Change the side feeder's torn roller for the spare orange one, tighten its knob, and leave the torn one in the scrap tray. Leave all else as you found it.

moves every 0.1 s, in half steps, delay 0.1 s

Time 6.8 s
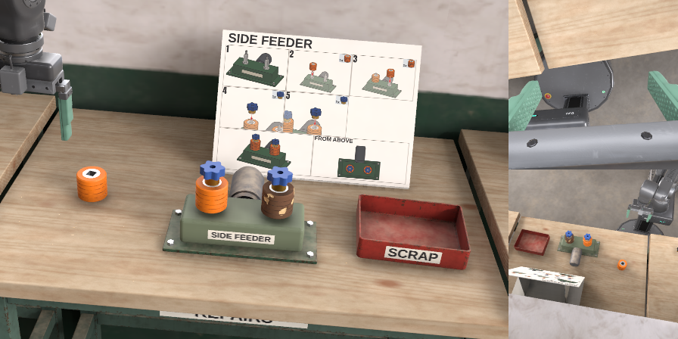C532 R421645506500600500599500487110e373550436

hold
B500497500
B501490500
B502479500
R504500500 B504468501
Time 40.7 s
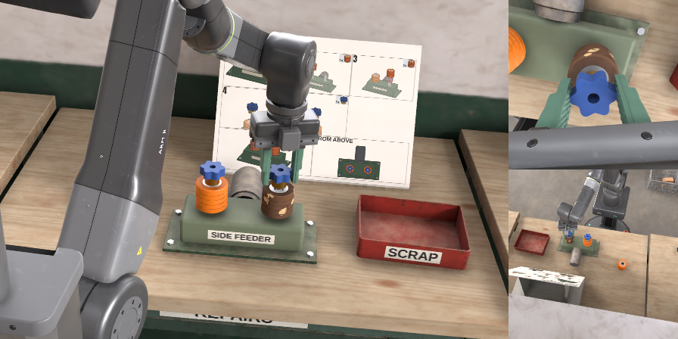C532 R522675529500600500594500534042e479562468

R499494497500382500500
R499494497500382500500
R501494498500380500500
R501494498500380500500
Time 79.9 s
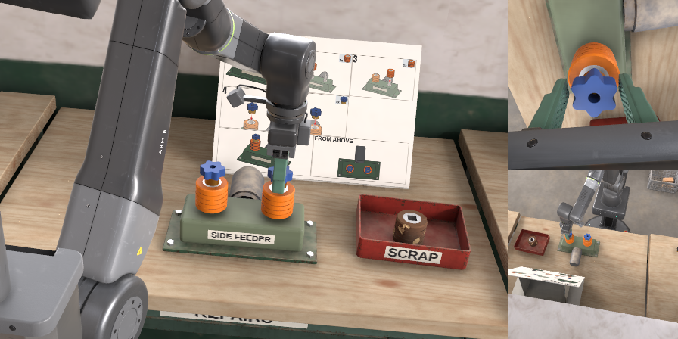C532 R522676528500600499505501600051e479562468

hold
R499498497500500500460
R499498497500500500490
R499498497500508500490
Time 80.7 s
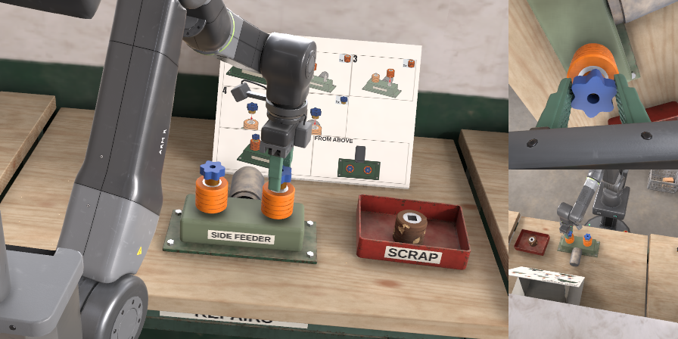C532 R522676529500600500546500589041e479562468

R499498497500620500500
R500498496500620500500
R500498496500620500500
R500498496498618499500
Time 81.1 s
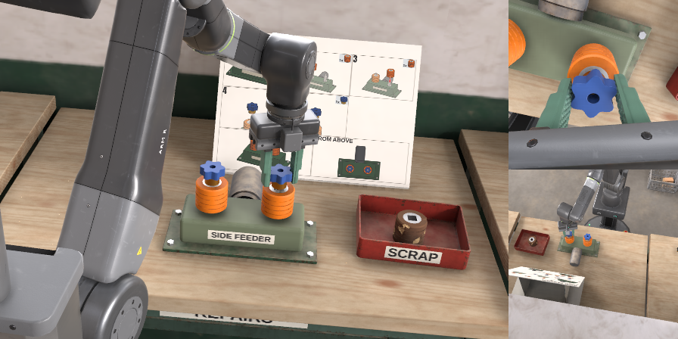C532 R522676529500600500598500520041e479562468

R500498496498618499500
R498498495500620500500
R497498497500620500500
R497498497498618499500
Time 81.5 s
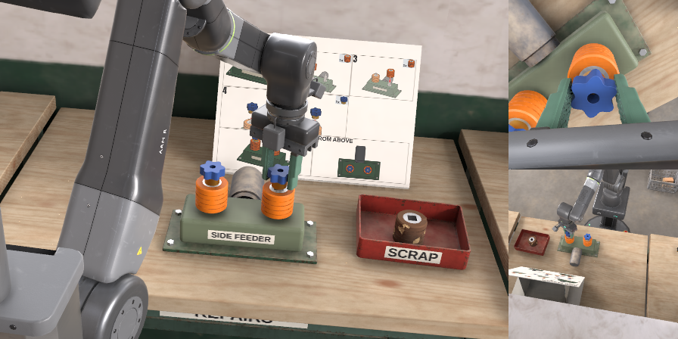C532 R522676529500600500576501436041e479562468

R497498497498618499500
R497498497500620500500
R497498497500620500500
R497498497498618499500
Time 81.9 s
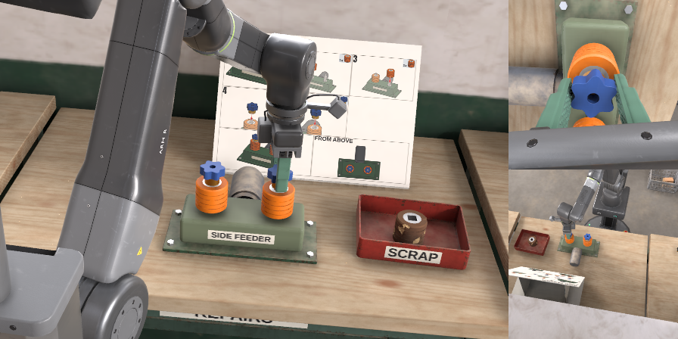C532 R523676529500600501497501400041e479562468

R497498497500618500500
R497498497500620500500
R497498497500620500500
R497498497500618500500
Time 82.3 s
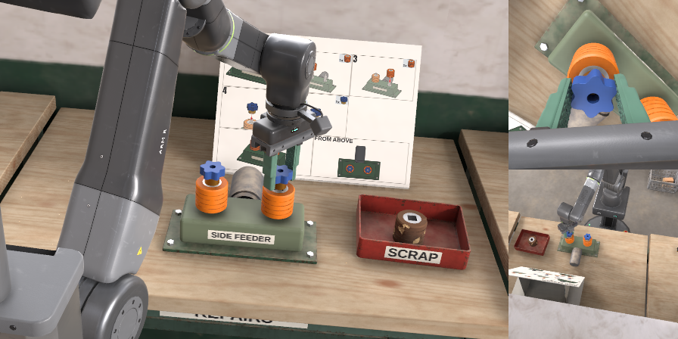C532 R522676529500600500420500440041e479562468

R499498497500618500500
R499498497500612500500
R499498497500570500500
R499498497500524500500
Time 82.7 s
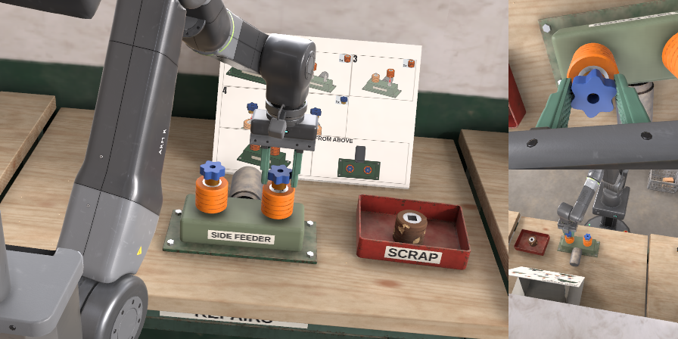C532 R522676528500600500402500517041e479562468

R499498497500504500500
hold
R499498497500500500514
R499498497500500500510
hold
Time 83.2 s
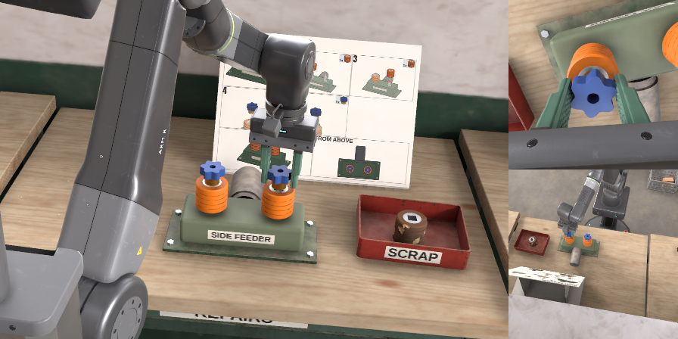C532 R522676528500600500402500522041e479562468

hold
hold
hold
R498498499500492500500
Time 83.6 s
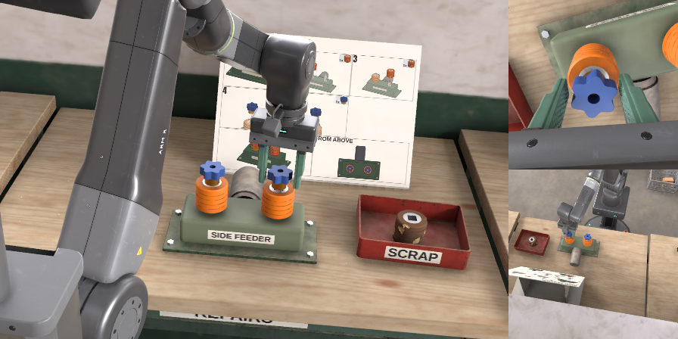C532 R522676528500600500402500522051e479562468

R498498499500450500500
R499498497500406500500
R499498497500386500500
R499498497500382500500
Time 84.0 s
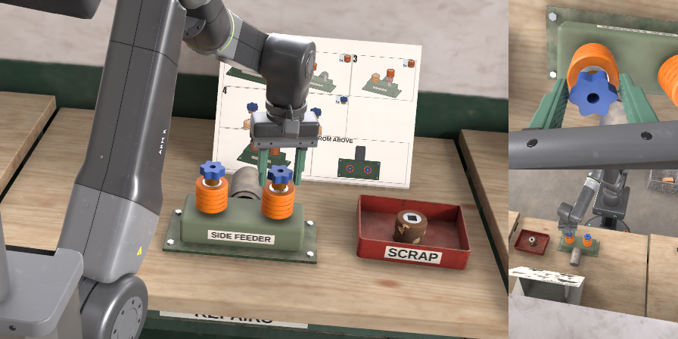C532 R522676528500600500403500475051e479562468

R499500497500380500500
R499500497500380500500
R498498499500382500500
R498498499500382500500
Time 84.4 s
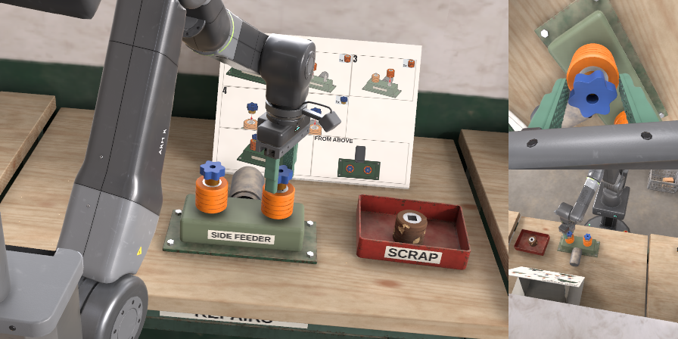C532 R522676528500600500459500409051e479562468

R499498497499380502500
R499498497499380502500
R499498497500382500500
R499498497500382500500
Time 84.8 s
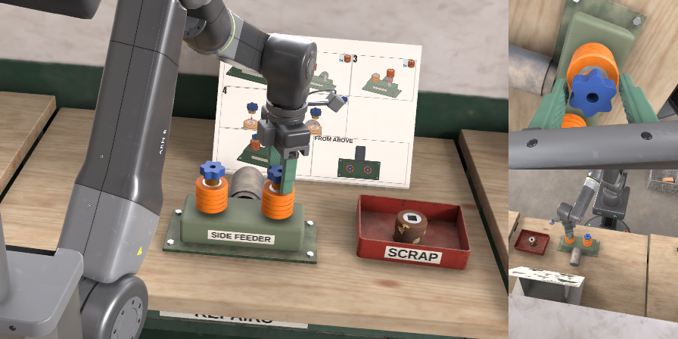C532 R522676528500600500546500411051e479562468

R498498499500382500500
R498500499500382500500
R499498497500380500500
R499498497500380500500
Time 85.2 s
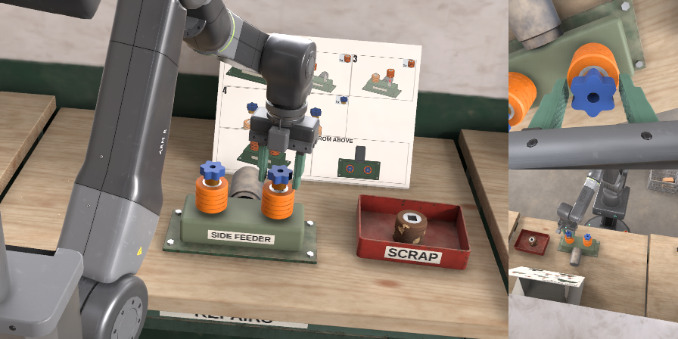C532 R522676528500600500598500480051e479562468

R499498497500382500500
R498498499500382500500
R498498499500380500500
R499500497500380500500
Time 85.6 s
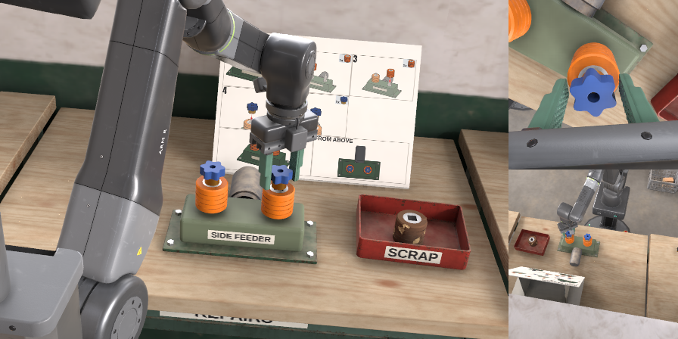C532 R522676529500600500577500564051e479562468

R499500497500382500500
R499498497500390500460
R499498497500430500460
R499498497500476500460
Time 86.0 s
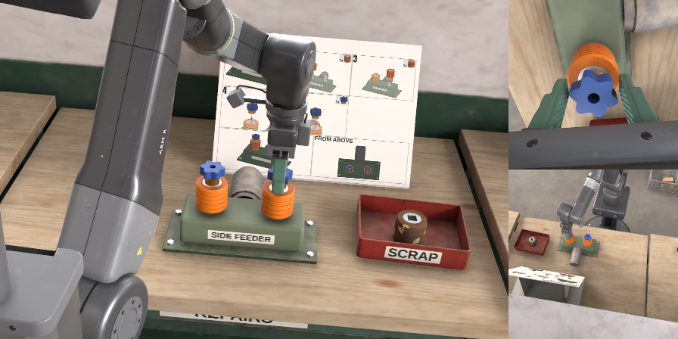C532 R522676528500600499505501600051e479562468

R499498497502496501460
R499498497502500501490
R499498497500502500490
R499498497500510500490
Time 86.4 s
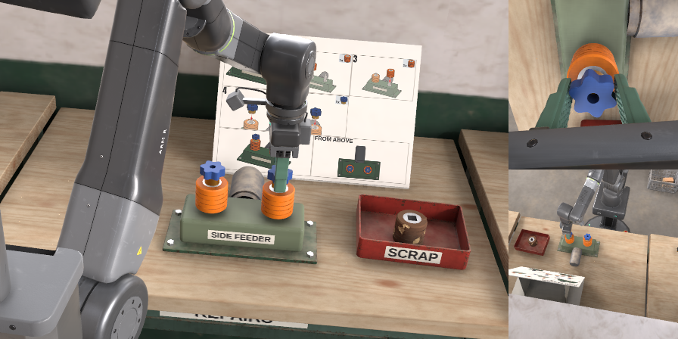C532 R522676529500600500500500600042e479562468

R499498497500550500500
R499498497500594500500
R499498497500616500500
R499498497501618498500
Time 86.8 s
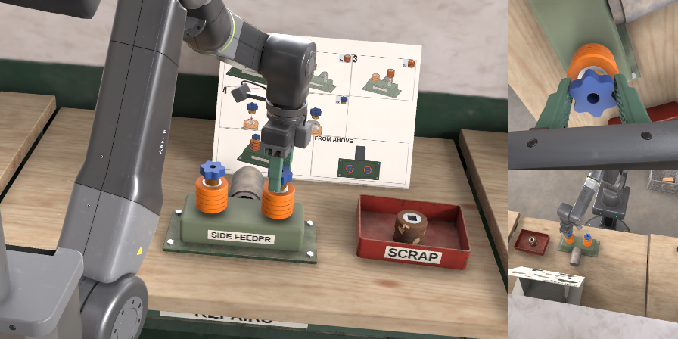C532 R522676529500600500546500589042e479562468

R499498497501618498500
R499498497500620500500
R499498497500620500500
R499498497501618498500
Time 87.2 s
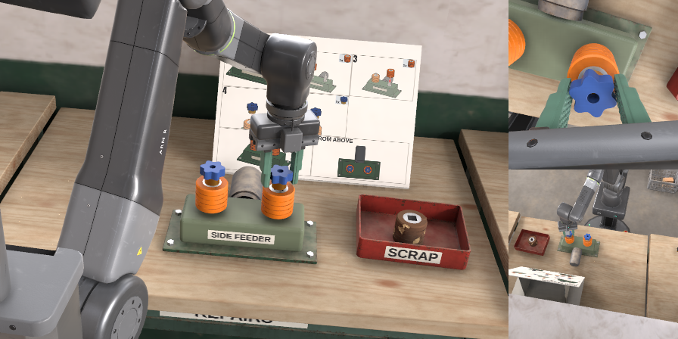C532 R522676529499600500598501519042e479562468

R499498497500618500500
R499498497500620500500
R499498497498620499500
R499498497498618499500
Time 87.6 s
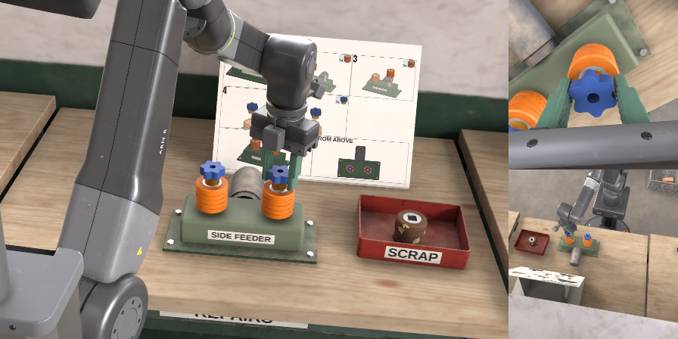C532 R522676529499600500576501436042e479562468

R499498497500618500500
R499498497498620499500
R499498497498620499500
R497498497498618499500
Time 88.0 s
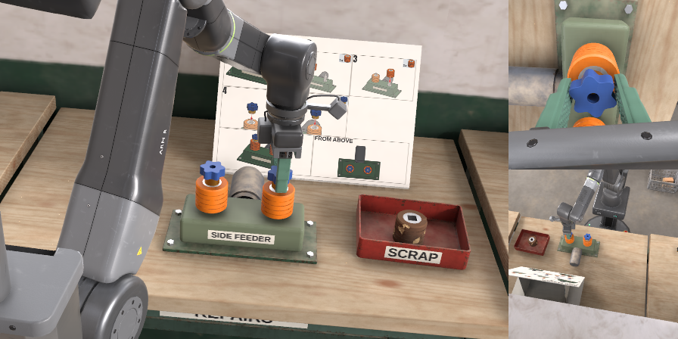C532 R522676529500600500497500400042e479562468

R497498497498618499500
R497498497498620499500
R499498497498620499500
R499498497500618500500
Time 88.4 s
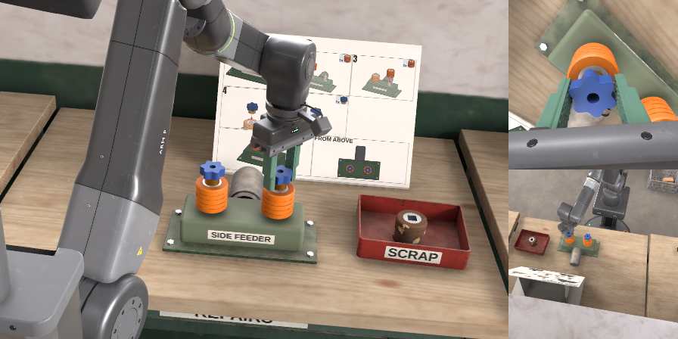C532 R522676529500600500420500440042e479562468

R499498497500618500500
R499498497500612500500
R499498497500570500500
R499498497500524500500
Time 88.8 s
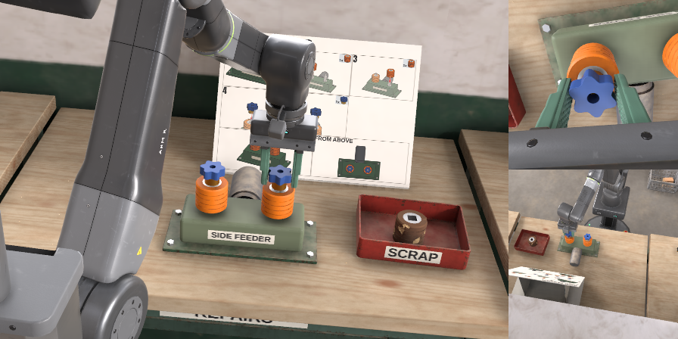C532 R522676529500600500402500517042e479562468

R499498497500504500500
hold
R499498497500500500515
R499498497500500500509
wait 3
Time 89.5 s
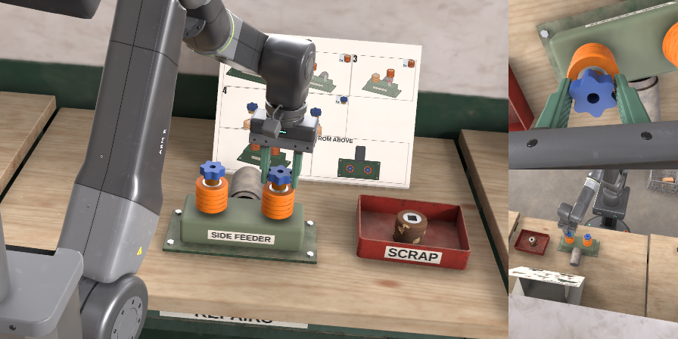C532 R522676529500600500402500522042e479562468

hold
R498498499500492500500
R498498499500450500500
R499498497500406500500
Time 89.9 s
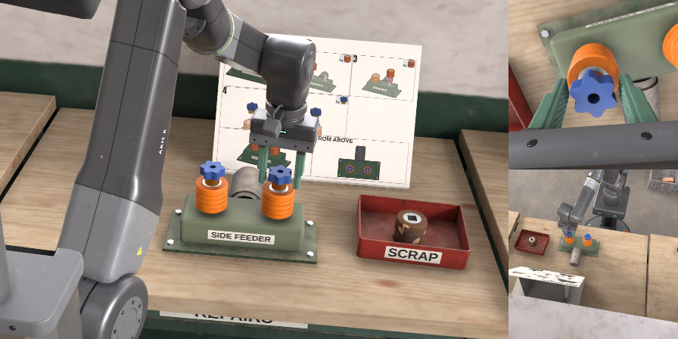C532 R522676528500600500402500520051e479562468

R499498497500386500500
R499498497500382500500
R499500497500380500500
R499500497500380500500
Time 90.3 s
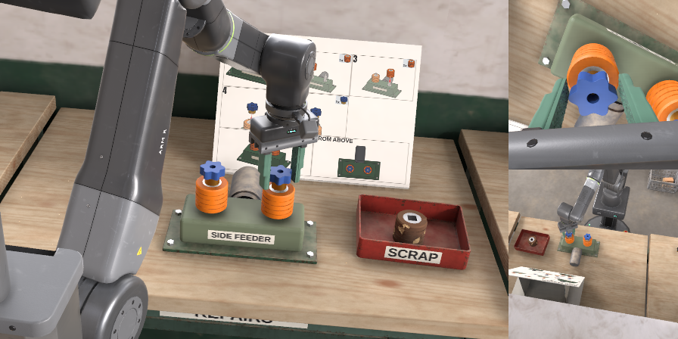C532 R522676528500600500417500444051e479562468

R498498499500382500500
R498498499500382500500
R499498497500380500500
R499498497500380500500
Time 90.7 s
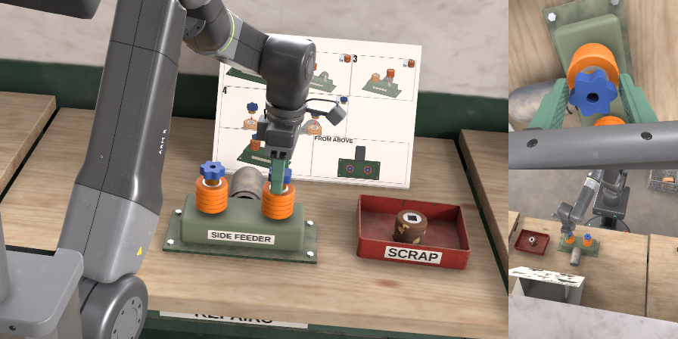C532 R522676529500600500492500400051e479562468

R499498497500382500500
R498498499500382500500
R498498499500382500500
R499500497500382500500
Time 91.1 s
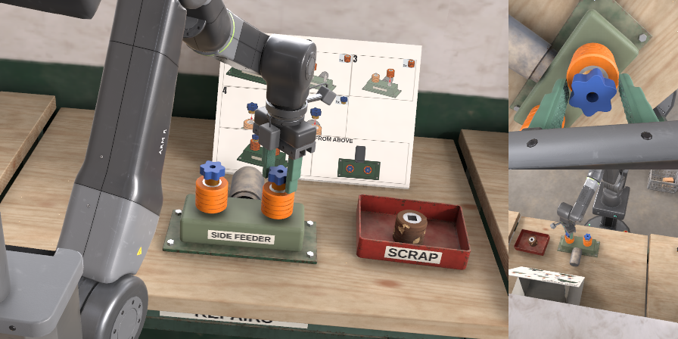C532 R522676528500600500573500431051e479562468

R499500497500380500500
R499498497500380500500
R499498497500382500500
R499498497501382498500
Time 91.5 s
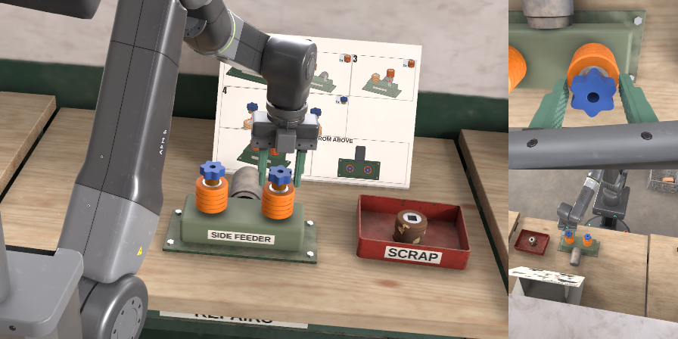C532 R522676528499600500599501514051e479562468

R498498499501380498500
R498498499500380500500
R499498497500382500500
R499498497500390500460
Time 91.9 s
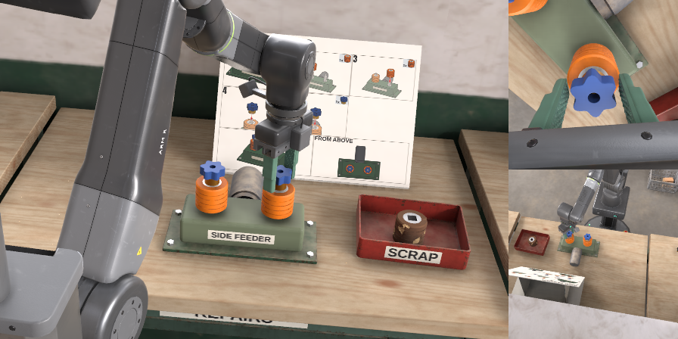C532 R522676529500600500551500586051e479562468

R499498497500430500460
R499500497500476500460
hold
R499498497500500500460
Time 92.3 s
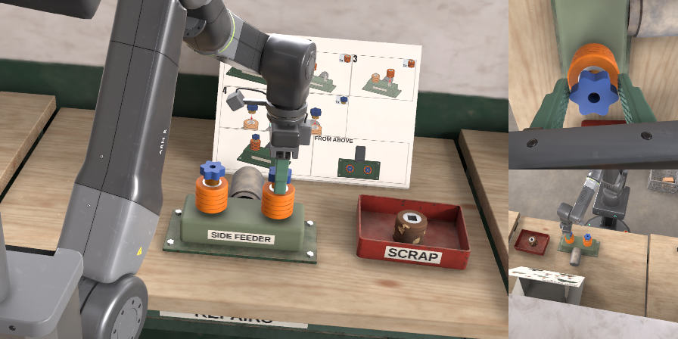C532 R522676529500600500500500600042e479562468

R499498497500500500490
R499498497500508500490
R499498497500550500490
R499498497500596500500
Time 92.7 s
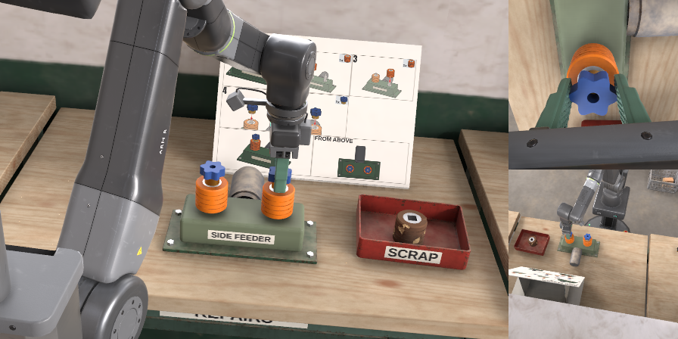C532 R522676529500600500502500600042e479562468

R499498497500616500500
R499498497500618500500
R499498497500618500500
R499498497500618500500
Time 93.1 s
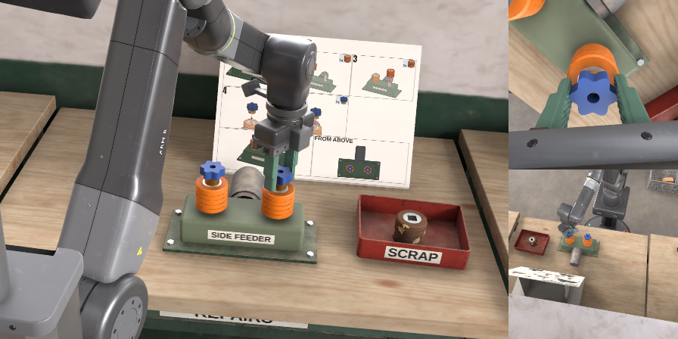C532 R522676529500600500573500569042e479562468

R499498497500620500500
R499498497500620500500
R499498497498618499500
R499498497498618499500
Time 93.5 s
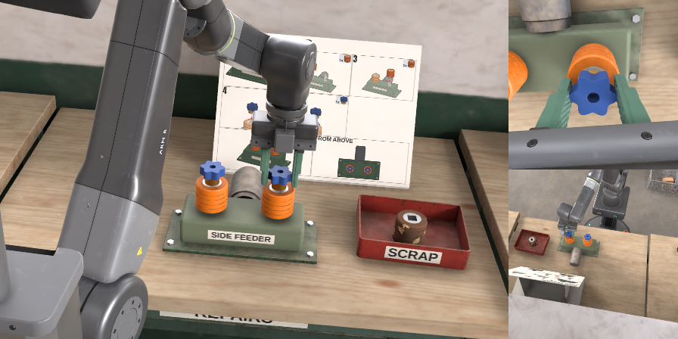C532 R522676529500600500599500486042e479562468

R499498497500620500500
R499498497500620500500
R499498497498618499500
R499498497498618499500
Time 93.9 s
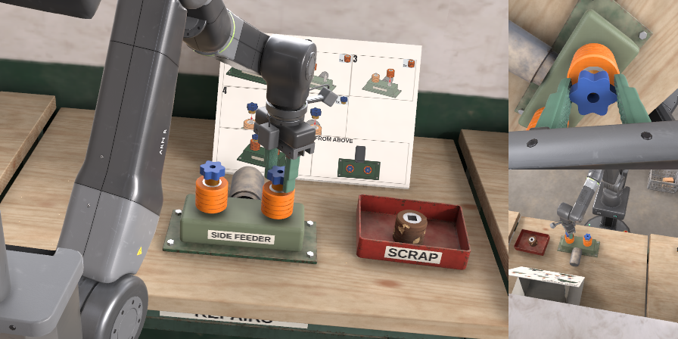C532 R522676529500600500551501414042e479562468

R499498497500620500500
R499498497500620500500
R499498497498620499500
R499498497500618500500
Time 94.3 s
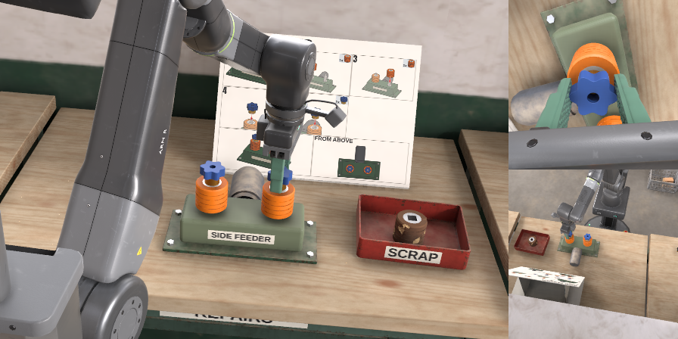C532 R522676529500600501465500406042e479562468

R499498497500618500500
R499498497500620500500
R499498497500620500500
R499498497500610500500
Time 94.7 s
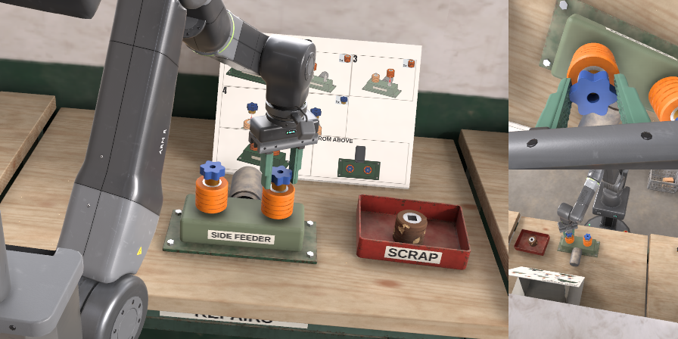C532 R522676529500600500405500469042e479562468

R497498497500568500500
R497498497500526500500
hold
hold
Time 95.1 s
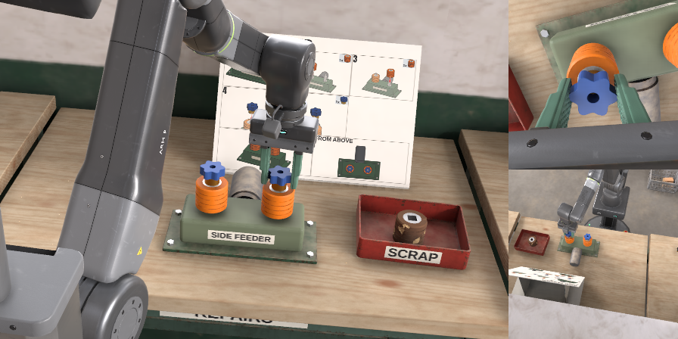C532 R522677529500600500402500522042e479562468

R499498497500498500514
R499498497500498500509
hold
hold
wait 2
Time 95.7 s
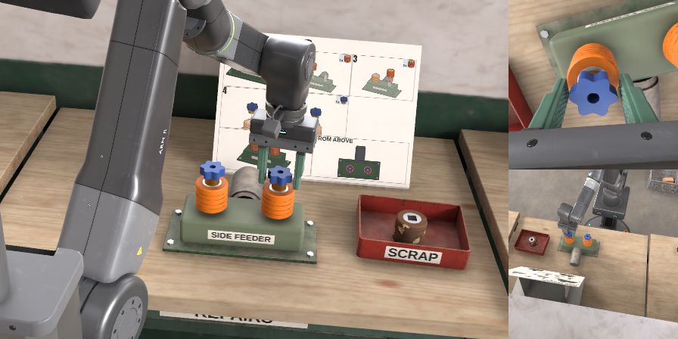C532 R522676528500600500402500522051e479562468

R499498497500492500500
R499498497500452500500
R499498497500408500500
R498500499500388500500
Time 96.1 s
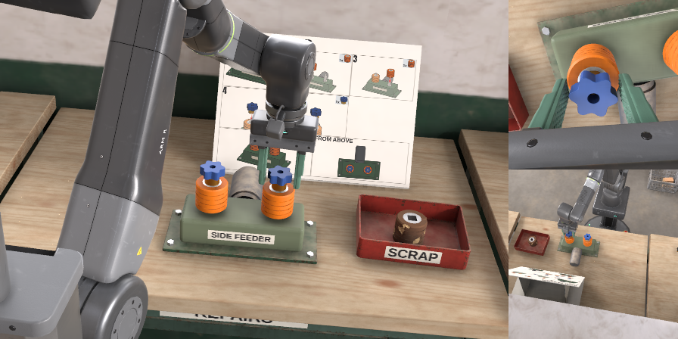C532 R522676528500600500400500507051e479562468

R498500499500384500500
R499498497500384500500
R499498497500384500500
R499498497500384500500
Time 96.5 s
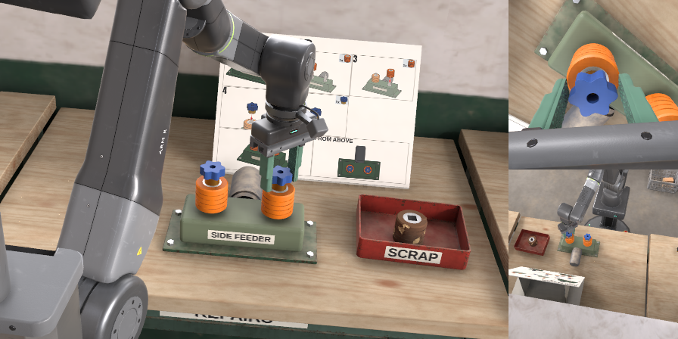C532 R522677528500600500430500429051e479562468

R498498499500384500500
R499498497500384500500
R499498497500382500500
R499498497500382500500
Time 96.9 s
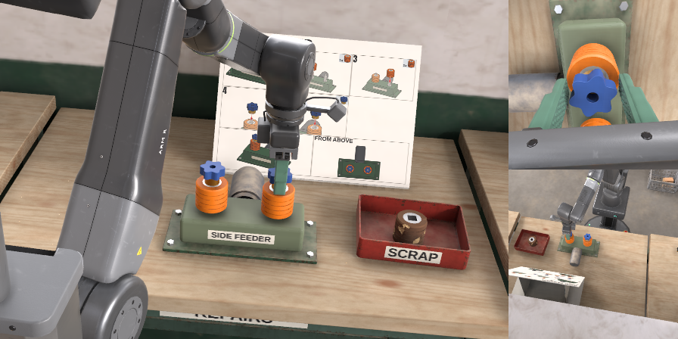C532 R522676528500600500510500400051e479562468

R498498499500384500500
R498500499500384500500
R499500497498384499500
R499498497498384499500
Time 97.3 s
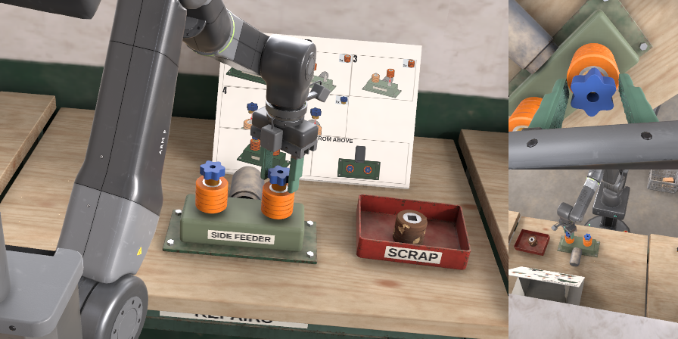C532 R522677528500600501583500444051e479562468

R498498499500384500500
R499498497500384500500
R499498497500384500500
R499498497500384500500
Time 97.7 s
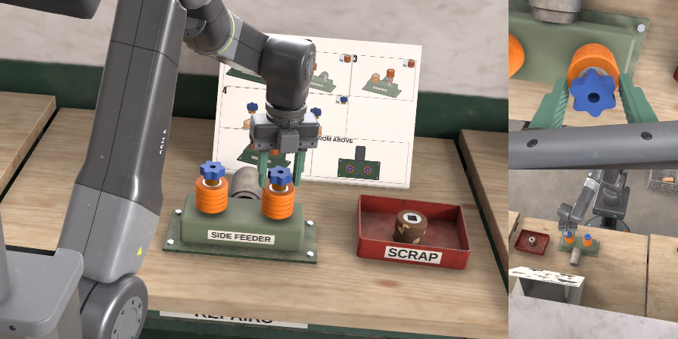C532 R522677528500600500596500528051e479562468

R499498497500384500500
R499498497500384500500
R498498499500384500500
R498500499500384500500
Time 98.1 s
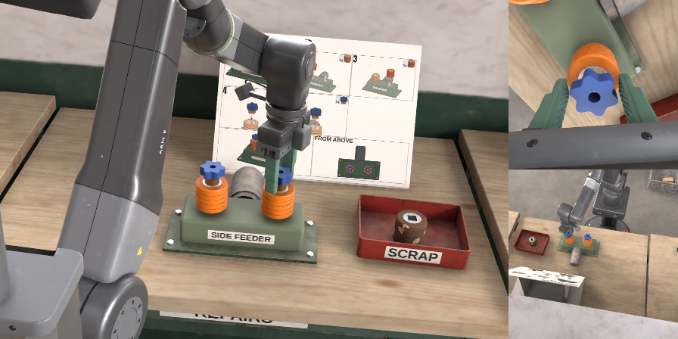C532 R522676528500600500540500592051e479562468

R499500497500384500500
R499498497500384500500
R499498497500392500460
R499498497500432500460
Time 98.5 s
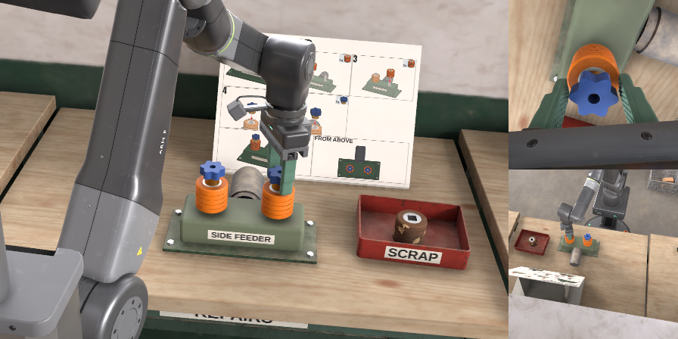C532 R522677528500600500455500589051e479562468

R499498497500476500460
hold
R499498497500500500490
R499498497500500500490
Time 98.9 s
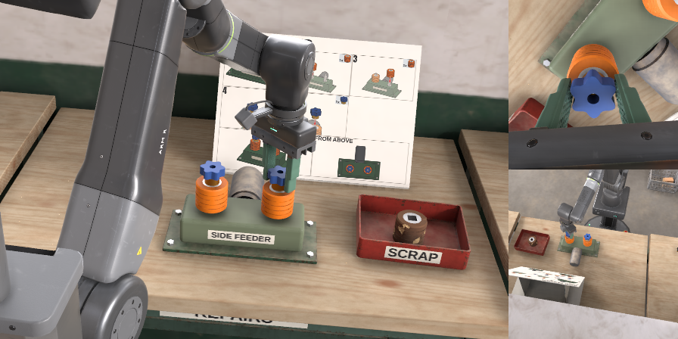C532 R522677528500600500431500572042e479562468

R499498497500508500490
R499498497500548500500
R499498497500590500500
R499498497500610500500
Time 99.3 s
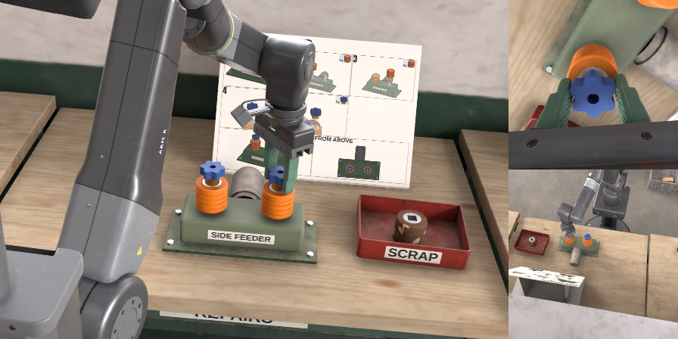C532 R522677528500600500450500587042e479562468

R501498498500614500500
R501498498501616498500
R499498497501616498500
R500498496501614498500
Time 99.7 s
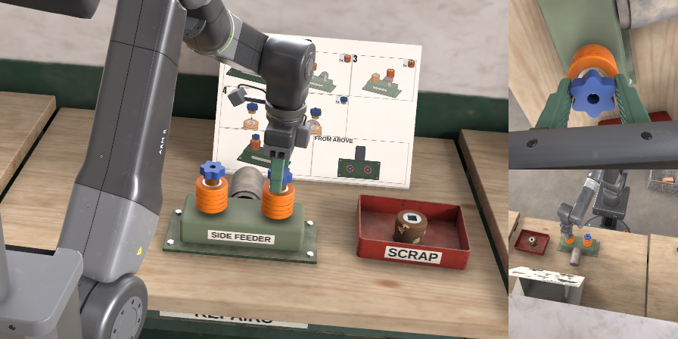C532 R522677529500600500533500594042e479562468

R500498496501614498500
R500498496501616498500
R500498496501616498500
R500498496501614498500
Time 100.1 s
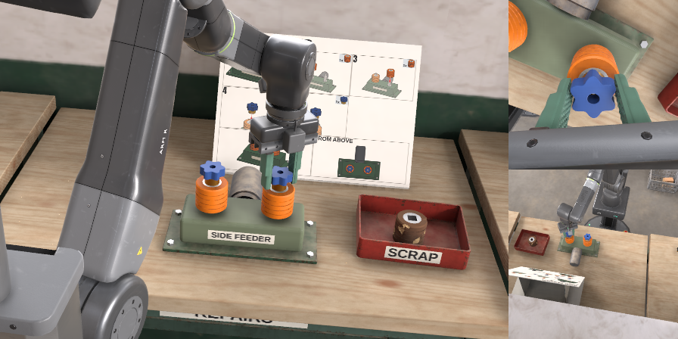C532 R522677529499600500593501536042e479562468

R500498496500614500500
R498498495498616499500
R498498495498616499500
R498498495498614499500
